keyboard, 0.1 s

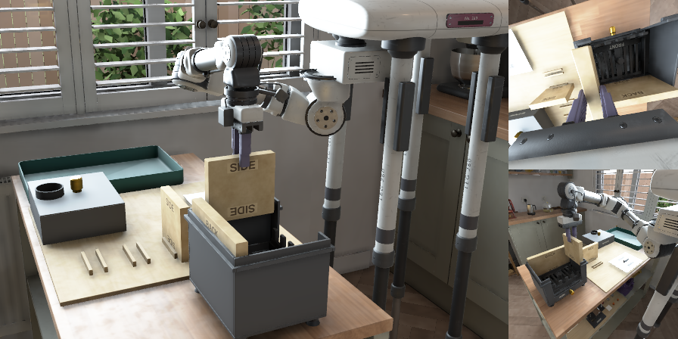R -23 417 1251, 0 100 0, 42 0 -91, 24. Base. Camera 711, 0 33 94, 100 -1 0

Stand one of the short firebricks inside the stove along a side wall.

> f16 w2 x23
